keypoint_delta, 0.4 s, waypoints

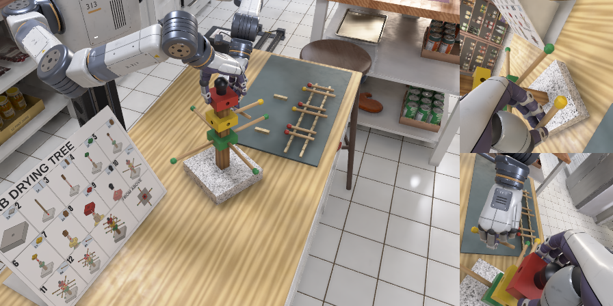R -21 594 806, 0 100 0, 80 0 60, 52, tips 15 13 124, 21 82 125, 4 78 125, -12 79 121, -28 87 110. L 15 731 927, 27 93 -25, 68 0 74, 4, tips 15 -37 124, 23 -56 125, 7 -56 125, -10 -43 56, -22 -42 51. Base. Camera 882, 0 70 71, 100 -1 0

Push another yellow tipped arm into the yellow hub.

R501506499510499508487500491t502535492i499480497m500490498r501495499 L429445477491499482494499493t501484494i499508497m499508496r500501500l501501500 B500500500
